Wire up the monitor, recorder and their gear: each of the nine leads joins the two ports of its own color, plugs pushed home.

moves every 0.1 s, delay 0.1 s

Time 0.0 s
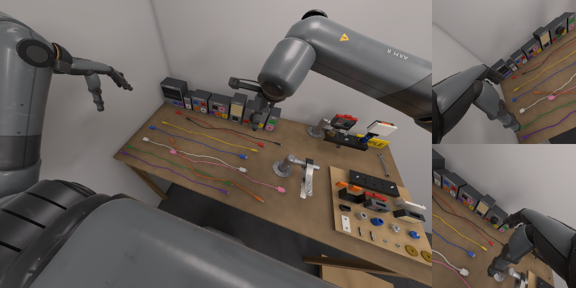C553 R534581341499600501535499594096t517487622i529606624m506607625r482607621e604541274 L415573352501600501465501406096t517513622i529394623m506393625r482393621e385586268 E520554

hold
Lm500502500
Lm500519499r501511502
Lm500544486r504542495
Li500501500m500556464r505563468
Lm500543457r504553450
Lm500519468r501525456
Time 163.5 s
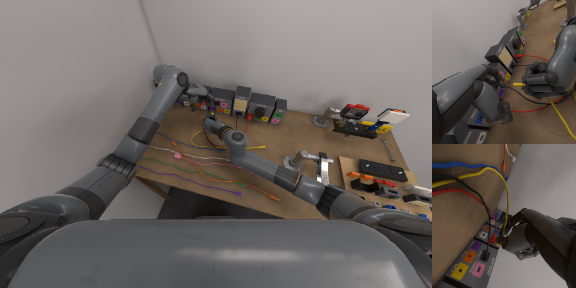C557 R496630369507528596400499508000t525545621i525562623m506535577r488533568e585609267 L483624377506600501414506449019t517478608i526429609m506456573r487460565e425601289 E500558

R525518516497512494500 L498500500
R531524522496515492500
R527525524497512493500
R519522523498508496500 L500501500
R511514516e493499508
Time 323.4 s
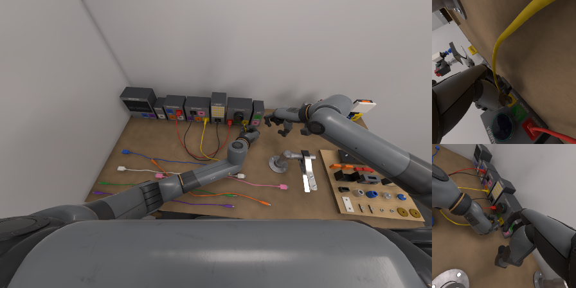C557 R561621345494600503437494578019t517521608i526571609m506543574r487540567e623573247 L538646362489525596404474496000t521463624i524443624m506452620r488467568e445614273 E500558

R484485499500482500500 L498500501500506502500
R487487500500485500500 L498500501500505502500
R492492500500491501500
R497497500500496501500
R500499500500499500500 L501500500
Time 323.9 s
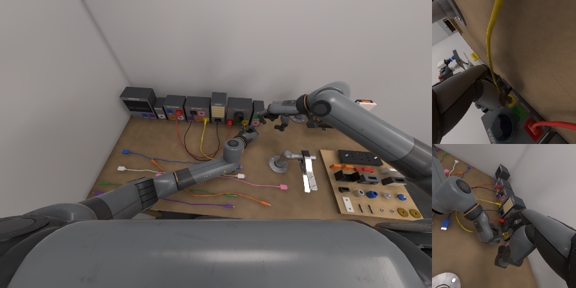C557 R555615345493600501419494559019t517521608i526571609m506543574r487540567e622571254 L538646363497524597404471504000t521463624i524443624m506452620r488467568e441613275 E500558

hold
hold
Lt500497499i500504499m500499499
Lt499495498i499515493
Lt499493498m500498499
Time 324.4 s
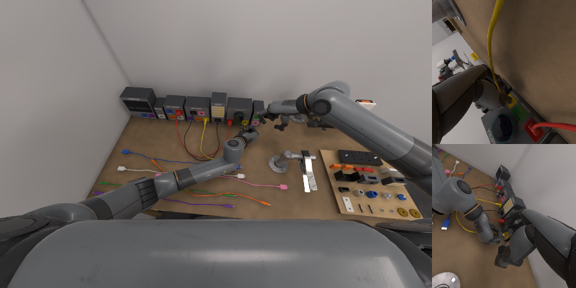C557 R555615345493600501419494559019t517521608i526571609m506543574r487540567e622571254 L538646363497524597404471504000t521463624i524443624m506452619r488467568e442613275 E500558

Lt499491497m500497500
Lt500487496m500496502
Lt501484495m500495504
Lt502482495
hold
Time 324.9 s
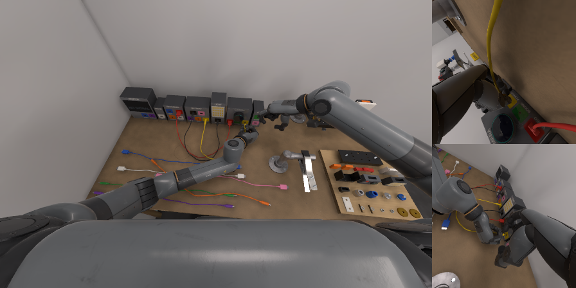C557 R555615345493600501419494559019t517521608i526571609m506543574r487540567e622571254 L538646363497524597404471504000t519462624i524445623m506451619r488467568e442613275 E500558

hold
hold
L499500497
L499500493
L499500491
L499499492
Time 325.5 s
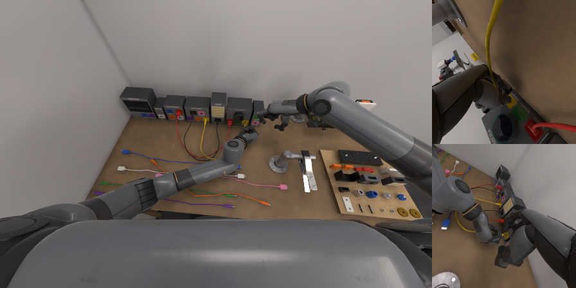C557 R555615345493600501419494559019t517521608i526571609m506543574r487540567e622571254 L538647361497524597404471504000t519460624i524444623m506449620r488467568e441613275 E500558

hold
L500500499
hold
hold
L500499501499500498500
L500498503497498495500
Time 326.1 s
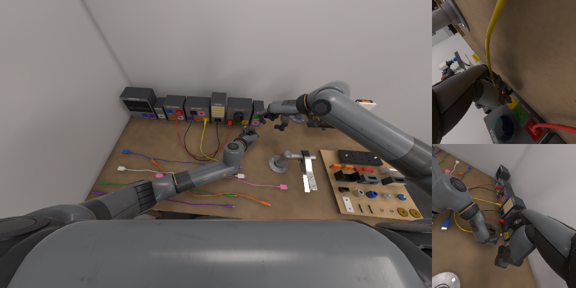C557 R555615345493600501419494559019t517521608i526571609m506543574r487540567e622571254 L538646359497524597404471504000t519460624i524444623m506449620r488467568e440614274 E500558

L499497506494497492500
L499497507493497491500
L500498506495498494500
L501500504
L500500502500499499500
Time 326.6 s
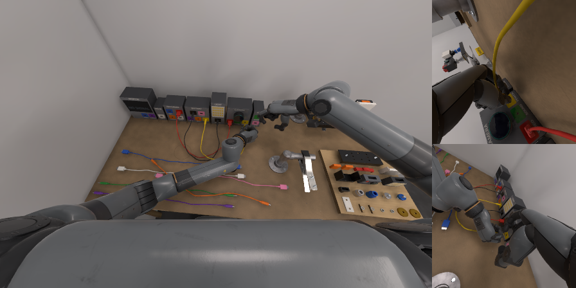C557 R555615345493600501419494559019t517521608i526571609m506543574r487540567e622571254 L538646362496533594401483502000t519460624i524444623m506449620r488467568e441614274 E500558

hold
hold
hold
hold
L500499502501500500500
L500499503
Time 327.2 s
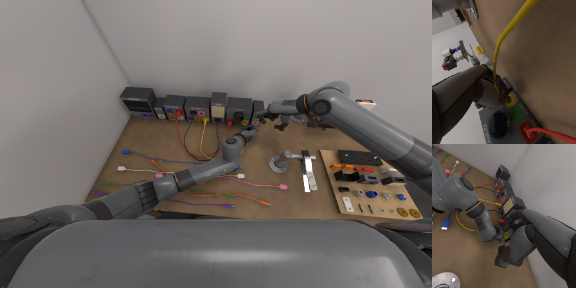C557 R555615345493600501419494559019t517521608i526571609m506543574r487540567e622571254 L538646363496533594401484501000t519460624i524444623m506449620r488467568e442614273 E500558

L500499502501500500500
L501499502501501500500
L501499503
L500499504
L500500504
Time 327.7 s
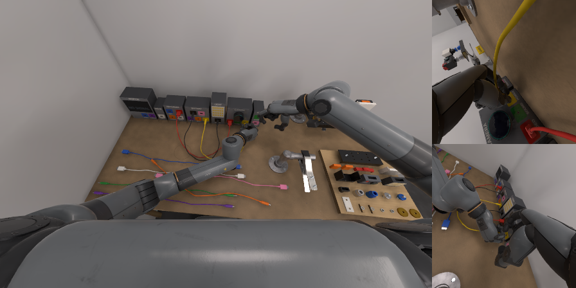C557 R555615345493600501419494559019t517521608i526571609m506543574r487540567e622571254 L538645364496532595401484502000t519460624i524444623m506449620r488467568e442614274 E500558

L500500504
L500499504
L500499503
hold
hold
L500501502
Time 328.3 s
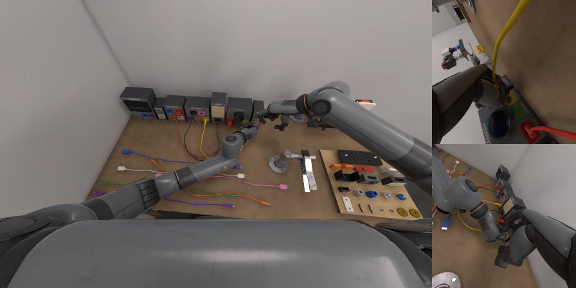C557 R555615345493600502419494559019t517521608i526571609m506543574r487540567e622571255 L538645366496532595401484502000t519460624i524444623m506449620r488467568e443613275 E500558

L500502503
L500503503
L500504503
L500505503
L500505503500499500500t501500499m500501500
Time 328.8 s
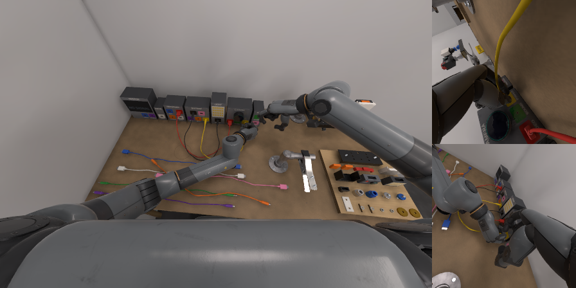C557 R555615345493600502419494559019t517521608i526571609m506543574r487540567e622571255 L538646366497532595401484502000t520460624i524444623m506450619r488467568e444613275 E500558

L500504503t501499498m500502501
L500503504t501498497
L499502504t500493495m500499504
L499501505t499487494m500494505
L498501507500500500500t499482494m500489507
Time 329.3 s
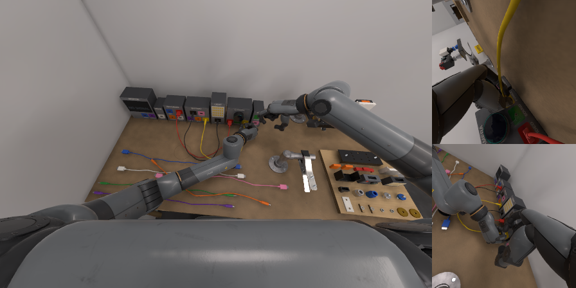C557 R554615345493600501419494559019t517521608i526571609m506543574r487540567e622571255 L539647367496531595401484501000t521466623i524448621m506456617r488467568e445614274 E500558

L498502508t498482494m500487506
L499502510
L499502511
L498502512
L498502512
